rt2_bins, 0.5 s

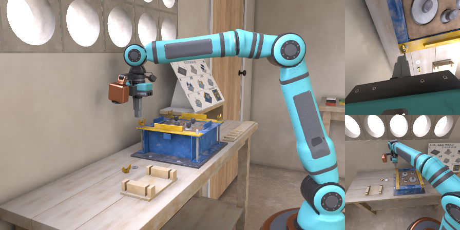R 774 196 159, 0 0 -100, -98 19 0, 0. Camera 304 1252 385, 29 -94 -20, -96 -30 -1

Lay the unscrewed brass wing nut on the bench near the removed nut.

0 123 122 112 128 128 128 179
